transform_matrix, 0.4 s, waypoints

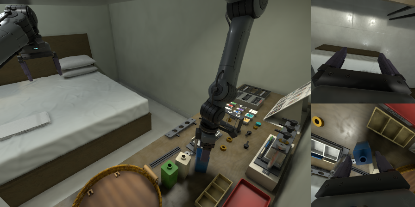R -29 -422 913, 0 0 -100, -62 78 0, 70. L 505 -1 1217, 0 0 -100, 0 100 0, 94. Base. Camera -247 21 1423, 67 -54 -51, -64 -77 -1
right matrix: -0.784 -0.621 0.002 -0.029 -0.621 0.784 0.002 -0.422 -0.003 0.000 -1.000 0.913; gripper: 0.070
left matrix: -1.000 0.000 0.000 0.505 0.000 1.000 0.000 -0.001 0.000 0.000 -1.000 1.217; gripper: 0.094
base: 0.000 0.000 0.000

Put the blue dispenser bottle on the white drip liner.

right matrix: -0.784 -0.621 0.002 -0.029 -0.621 0.784 0.002 -0.422 -0.003 0.000 -1.000 0.894
